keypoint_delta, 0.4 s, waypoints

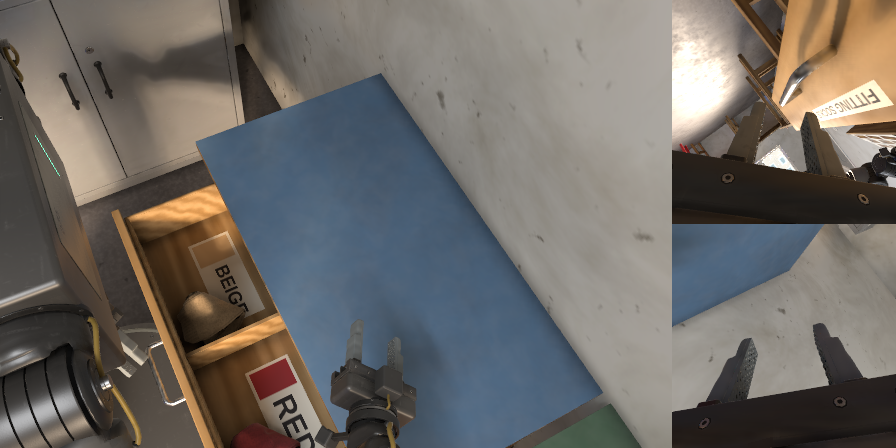R 91 922 326, 8 31 95, -85 -47 23, 55. L -328 1199 370, 75 40 -53, 60 -75 28, 35. Base. Camera 1926, 3 87 49, 100 -4 0

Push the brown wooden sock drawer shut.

R500500500 L534525467506504512507503509 B500500500
